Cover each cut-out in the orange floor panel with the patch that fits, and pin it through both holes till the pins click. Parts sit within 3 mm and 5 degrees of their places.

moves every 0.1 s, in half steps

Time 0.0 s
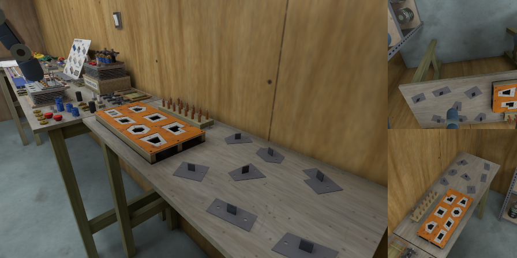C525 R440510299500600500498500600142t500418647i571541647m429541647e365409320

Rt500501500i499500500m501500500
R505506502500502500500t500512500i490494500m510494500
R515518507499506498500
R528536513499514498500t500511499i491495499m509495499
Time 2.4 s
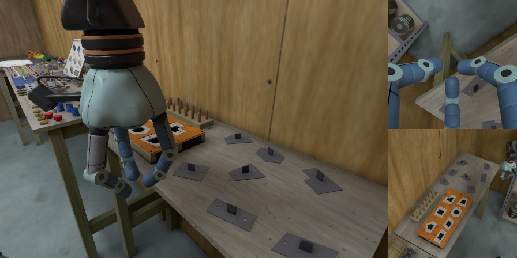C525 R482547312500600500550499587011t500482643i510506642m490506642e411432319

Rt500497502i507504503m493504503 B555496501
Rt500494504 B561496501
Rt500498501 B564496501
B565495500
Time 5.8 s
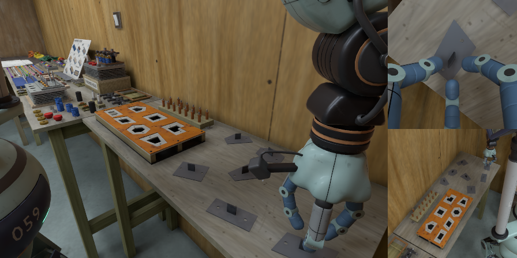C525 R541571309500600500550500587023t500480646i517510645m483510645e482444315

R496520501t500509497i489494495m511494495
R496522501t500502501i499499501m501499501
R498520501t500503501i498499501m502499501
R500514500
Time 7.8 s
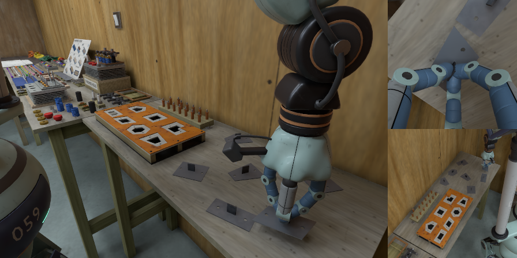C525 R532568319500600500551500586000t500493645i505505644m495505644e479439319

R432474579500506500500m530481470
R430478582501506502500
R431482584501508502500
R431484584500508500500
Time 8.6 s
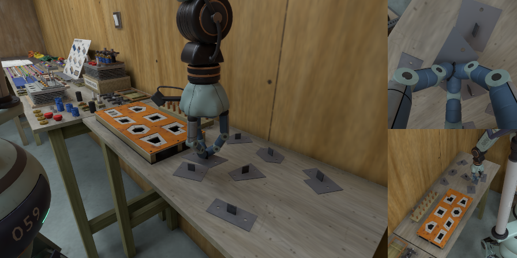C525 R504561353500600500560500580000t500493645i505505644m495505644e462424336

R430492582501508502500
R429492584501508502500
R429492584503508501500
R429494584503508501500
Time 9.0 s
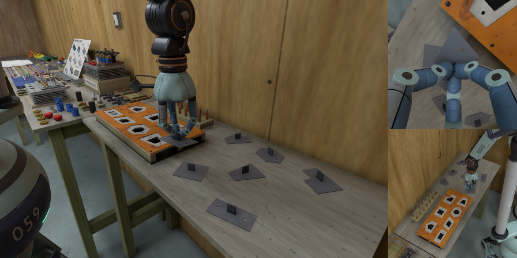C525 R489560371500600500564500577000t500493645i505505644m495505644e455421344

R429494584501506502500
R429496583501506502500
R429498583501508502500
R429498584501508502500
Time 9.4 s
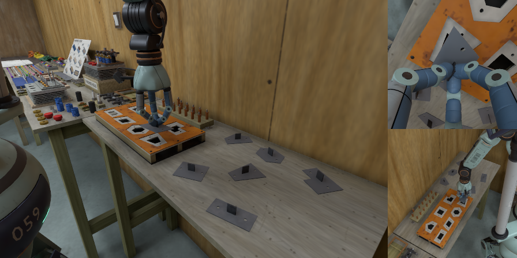C525 R471559391500600499569500573000t500493645i505505644m495505644e448421353

R430498586503508501500
R429500584503508501500
R429502584501506502500
R429506584501506502500
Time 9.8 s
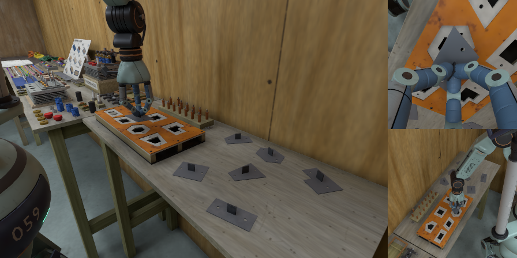C525 R456559409500600500573500569000t500493645i505505644m495505644e442422364

R430508586503508501500
R434512580503508501500
R439518572501506502500
R459524550
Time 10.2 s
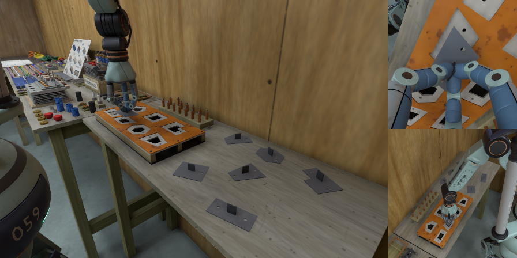C525 R442562426500600499576500565000t500493645i505505644m495505644e435427375

R478526527500502500500
R493516511
hold
R500500500503500501500
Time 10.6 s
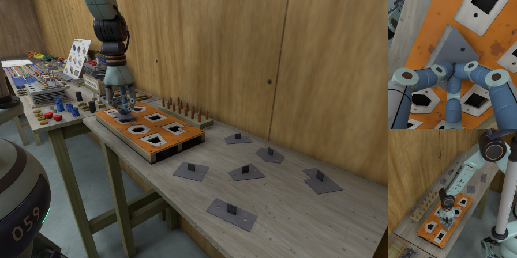C525 R440565428500600500576500565000t500493645i505505644m495505644e434430379

hold
hold
R500500496
R500500494
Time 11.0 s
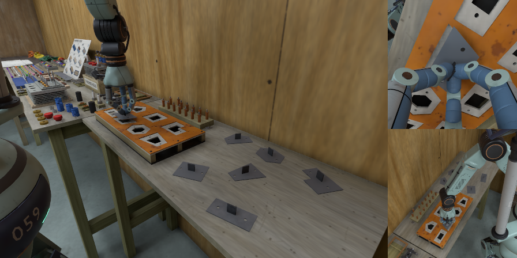C525 R440565427500600500576500565000t500493645i505505644m495505644e434430379

R499500492
R500502494
R500504496500502500500
R499504496
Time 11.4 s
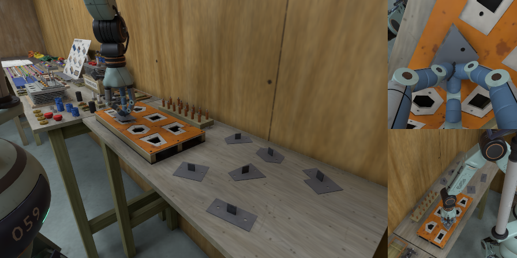C525 R440566426500600500577500564000t500493645i505505644m495505644e435430379

R499508498
R499510498
R500514500
R500514500
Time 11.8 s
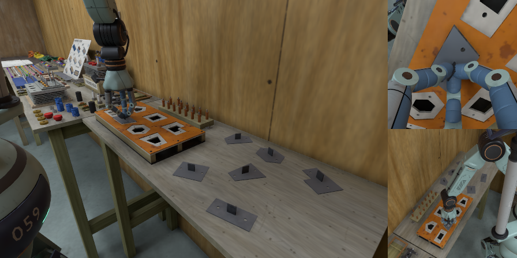C525 R440568426500600500577500564000t500493645i505505644m495505644e435431380

R500510500
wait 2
Rt500515491i483489487m517489487
R500500500t500499500i499500500m501500500
Rt500498500i502501500m498501500
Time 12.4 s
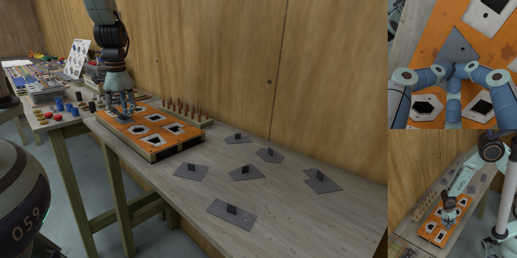C525 R440569426500600500577500564001t500491645i506506645m494506645e435431381

Rt500496500i503502500m497502500
Rt500489500i509504500m491504500
Rt500486500i510504501m489504501
Rt500489501i510504502m490504502
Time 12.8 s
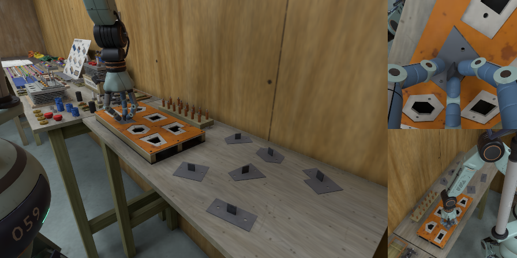C525 R440569426500600500577500564021t500479645i514510645m485510645e435432381

Rt500495501m493502502
Ri504501501
hold
hold
R500498500
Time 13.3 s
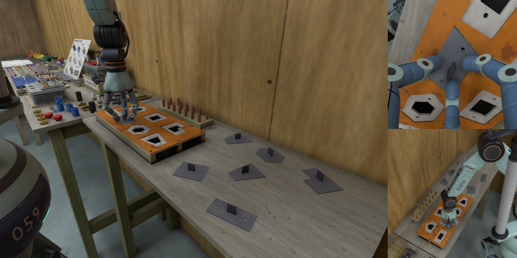C525 R440569426500600500577500564029t500477646i519511646m481511647e435432381

R500488500
R500474500
R508462493500502500500
R522456483500506500500
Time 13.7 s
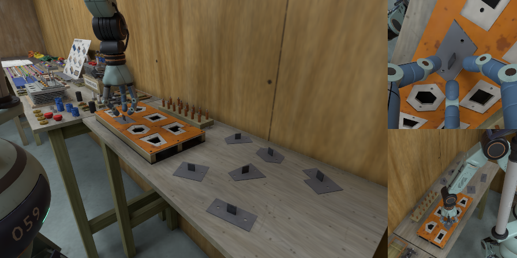C525 R441562425500600501578500563029t500477646i519511646m481511647e435428377

R543458467498516501500
R567470451498530501500
R582482439500542500500
R585490436500550500500
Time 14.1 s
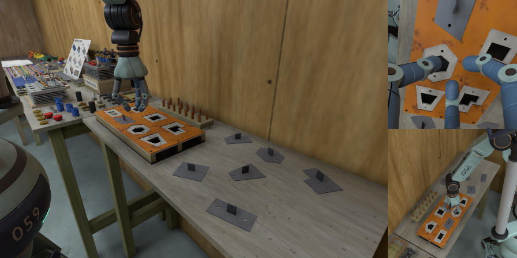C525 R456557414499600501591500542029t500477646i520511646m481511647e439423367

R587494435499554498500
R585496436499556498500
R586498433497556499500
R587500435498554501500
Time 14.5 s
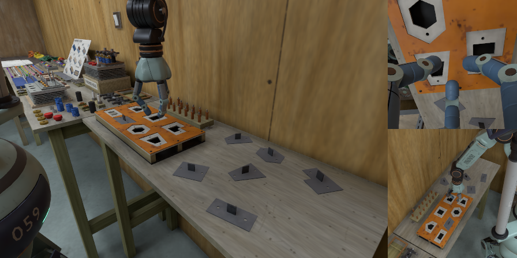C525 R472556401500600500600500507029t500477646i520511646m481511647e447422358

R587502435500554500500
R585504436499556498500
R585506436499556498500
R585506436499554498500
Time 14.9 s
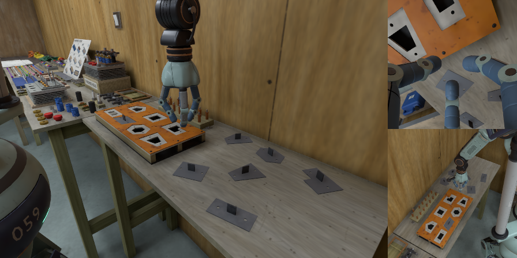C525 R493557386499600501592501461029t500477646i520511646m481511647e455424351

R585508436497554499500
R585510436497554499500
R587514435499556498500
R585516436499554498500
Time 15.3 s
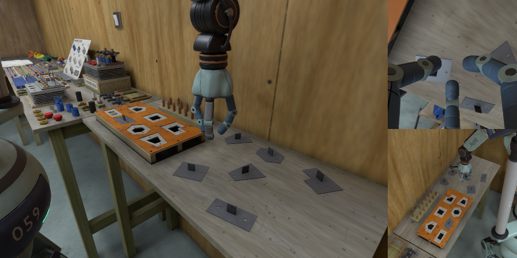C525 R512559371500600500568501427029t500477646i520511646m481511647e463428345

R582520439499552498500
R577524443499548498500
R560528454500538500500
R538528471500526500500
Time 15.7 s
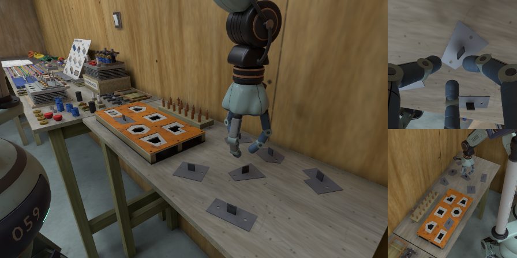C525 R525564361499600500543501410029t500477646i520511646m481511647e473435340

R520520486499514498500
R507508495
R500502500
hold
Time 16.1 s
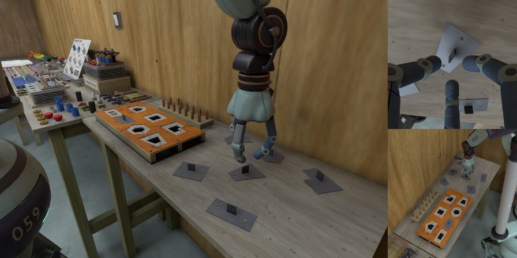C525 R528567359500600500537500407029t500477646i520511646m481511647e475437340

hold
hold
R503510501500502500500
R503522501500504500500t500505498i493496497m508496497
R502530499500504500500t500504500i496498500m504498500
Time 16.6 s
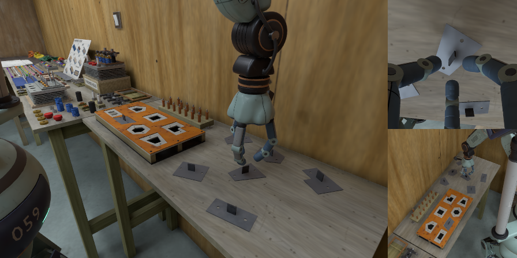C525 R528569359500600500536500407027t500478646i519511646m482510646e476439340

R502534499
R500530500t500502501i499499501m502499501
R500520500t500503501i497498501m503498501
R500510500t500504500m504498500
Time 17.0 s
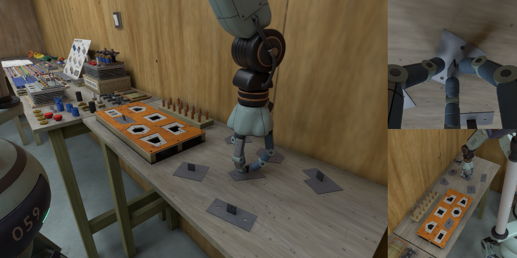C525 R529575359500600500535500406018t500482646i515508646m486508647e479443341

R500504500t500504500i496498500m504498500
Rt500505500i495498500m505497500
Rt500504500i495498500
Rt500505500i496497500m505497500
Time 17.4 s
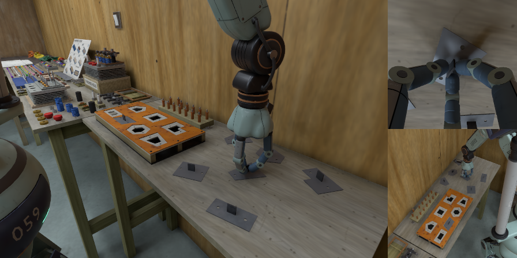C525 R529576359500600500535500406008t500487647i510506647m490506647e479443341

Rt500505500i495497500m505497500
Rt500501500i495497500m505497500
Rt500502499i495497499m503498498
Rt500514492i483490488m518489487
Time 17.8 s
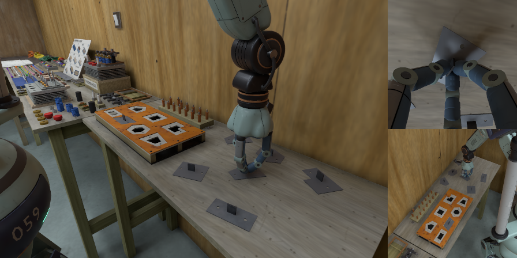C525 R529575359500600500535500406003t500488647i507505648m493504648e479443341

Rt500526483i471483473m530482472
Rt500532477i465479463m536479463
R500492500t500530478
R496482501i467480465
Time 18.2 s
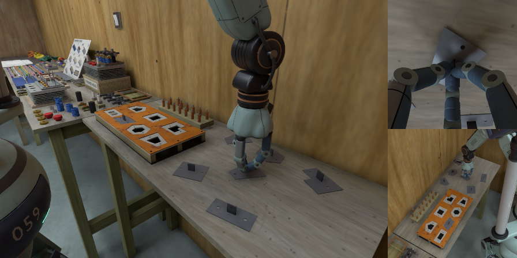C525 R529575359500600500535500406000t500491646i505503646m495503646e479443341

R486472508500494500500
R473468514500486500500
R459466522500472500500
R447468529500456500500
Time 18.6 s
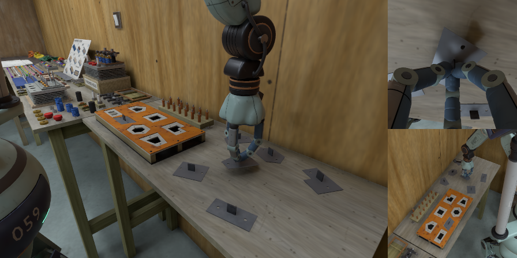C525 R523568362500600500546500411000t500491646i505504646m495503646e474437341

R440474533500444500500
R435478533498436501500
R435480533498434501500
R436482535501434502500
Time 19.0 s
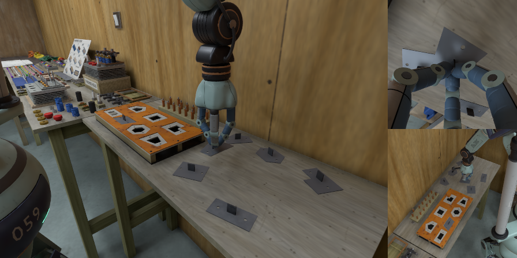C525 R511564368501600500577499436000t500491646i505504646m495503646e465429344

R436486535501434502500
R435490533501434502500
R435490533501434502500
R436492535500434500500
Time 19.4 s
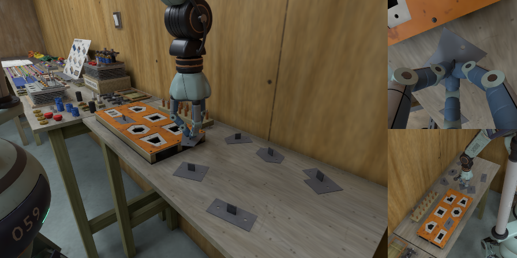C525 R495561377500600500599500487000t500491646i505504646m495503646e458425347

R434496535500434500500
R434498535500434500500
R436502535501434502500
R439510531501438502500
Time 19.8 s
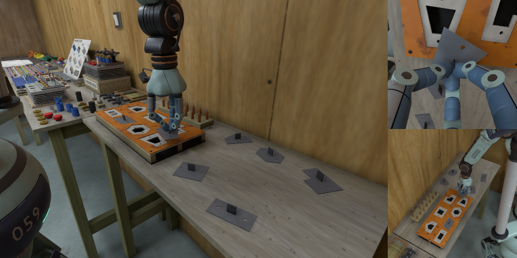C525 R481560384501600500593499536000t500491646i505504646m495503646e452422351

R448518526499446503500
R461522521500458500500
R479522512500476500500
R491518504500490500500
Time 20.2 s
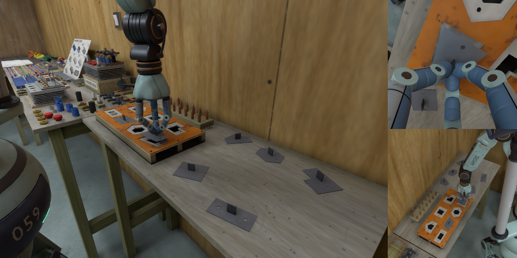C525 R473565389500600500577500564000t500491646i505504646m495503646e451424357

R498512501501496502500
hold
hold
hold
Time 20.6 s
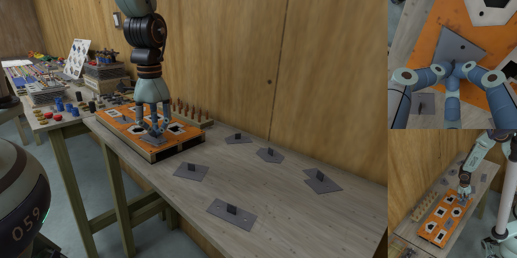C525 R472566389500600500576500565000t500491646i505504646m495503646e452425357

R499500498
R499504498500498500500
R499506498
R500506500
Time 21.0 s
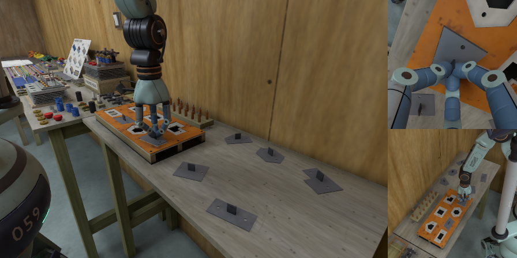C525 R472567389500600500575500566000t500491646i505504646m495503646e452425358

R500508500
R500510500
hold
hold
hold
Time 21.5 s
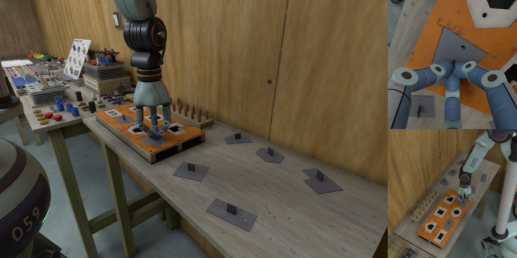C525 R472568389500600500575500566000t500492645i505504646m495503646e453426358

R500504500500498500500
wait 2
R500502500
R500500500
R500498500
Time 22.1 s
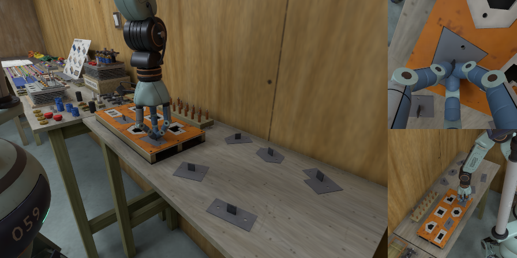C525 R472568389500600500575500567000t500492645i505504646m495503646e453426358

R500500500
R500502500
R500504500
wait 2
R500502500
R499500498500498500500
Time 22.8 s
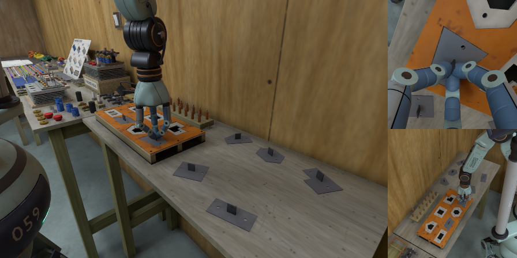C525 R472568389500600500575500567000t500492645i505504646m495503646e453426358

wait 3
R500504500
hold
hold
R500502500
R498500501
R498500501500502500500
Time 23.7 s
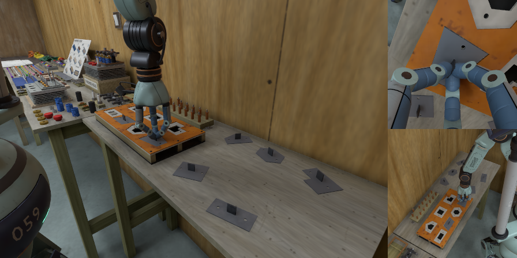C525 R472568389500600500574500567000t500492645i505504646m495503646e453426358

R501500502
R501502502
R500504500
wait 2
R500502500t500516491i481488485m520488485
Rt500501500i499500500m501500500
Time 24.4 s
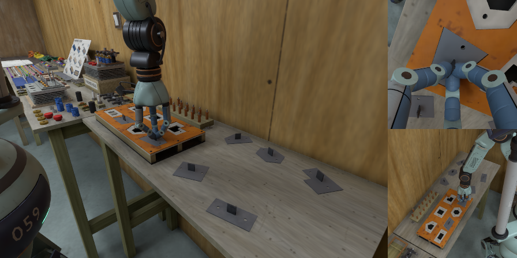C525 R472568389500600500575500567000t500491646i505504646m495503646e453426358

R500500500t500498500i502501500m498501500
R500496500t500496500i503502500m497502500
R500486500t500490499i510505499m490505499
R501474497t500485500i512506500m488506500
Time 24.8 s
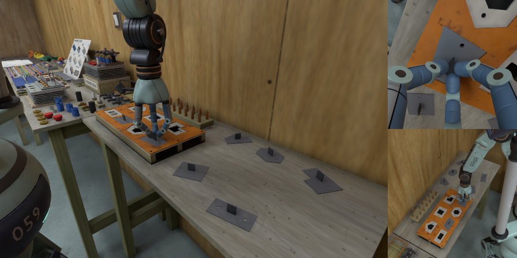C525 R472566389500600500575500567012t500484646i511507646m489507646e452425358

R512462487500498500500t500490500
R526456473500494500500t500496501i507503501
R547468455500486500500
R560486439500476500500
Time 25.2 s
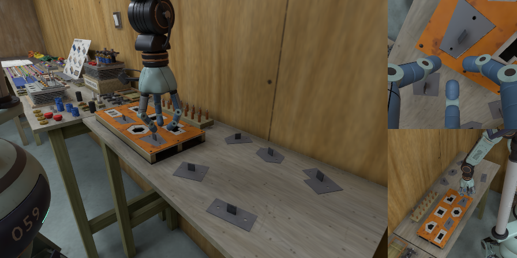C525 R479558381500600501569500572029t500477647i519511647m481511647e450420350

R566504432497468499500
R566514432497462499500m499500500
R560524437499460498500
R550530447499464498500
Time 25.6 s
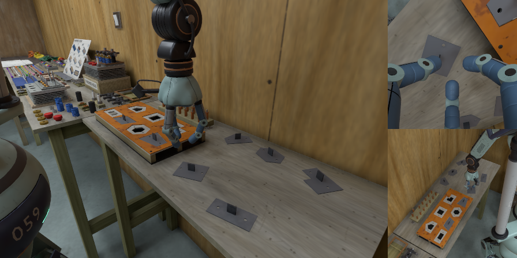C525 R493562367500600501547499588029t500477647i519511647m480511647e457422343

R533530464497474499500
R518526480497484499500
R508516493
R502506499500498500500
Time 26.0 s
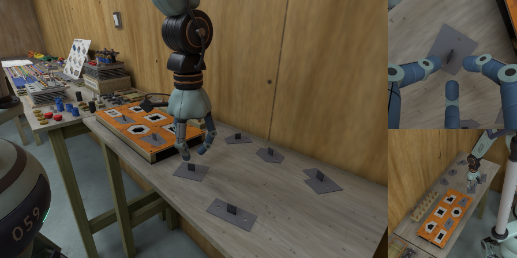C525 R496567363500600500538500593030t500477647i519511647m480511647e462426343

hold
hold
R499510498t500501500i499499500m501500500
R499522496t500506498i493496497m508496497
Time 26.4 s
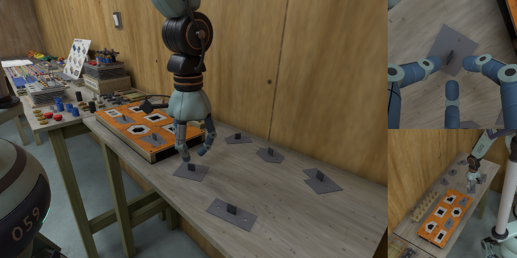C525 R496568363500600500537500593029t500477647i519511647m480511647e463427343

R499532498t500505500i496498500m504498500
R500534500t500509496i490494495m511494495
R500530500t500502501i499499501m501499501
R500520500t500503501i498499501m502499501
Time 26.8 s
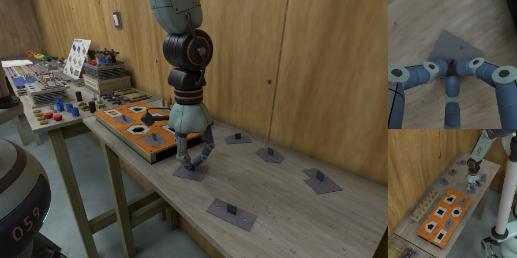C525 R496574363500600500538500593012t500485644i512507644m488507644e467431345

R500510500t500500502
R500504500t500503500i498499501m502499501
Rt500505500i497498500m503498500
Ri496498500m504498500
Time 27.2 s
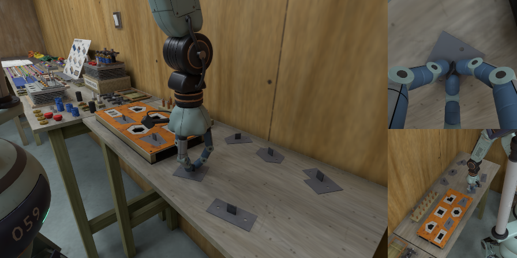C525 R496576363500600500538500593009t500488646i511507646m489506646e468432345

Rt500504500i496498500m504498500
Rt500505500i496498500m504498500
Rt500499500i498499500m500499500
Rt500512493i485491490m515491490
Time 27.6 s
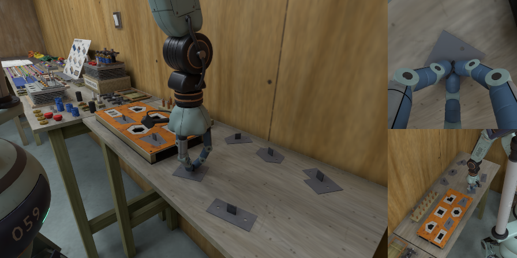C525 R496576363500600500538500593005t500489647i509506647m491506647e468432345

Rt500523484i473483476m528483476
Rt500530477i467480466m534480466
R500496500i469481469m531481469
R498484501t500528479
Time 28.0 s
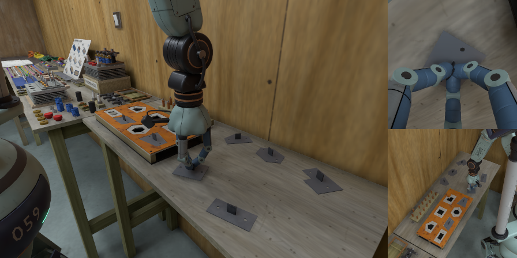C525 R496575363500600500538500593000t500492645i505505644m495504644e468432345

R496466506i469481469m531481469
R490446523500504500500t500527481
R481434546500508500500
R470438569500514500500
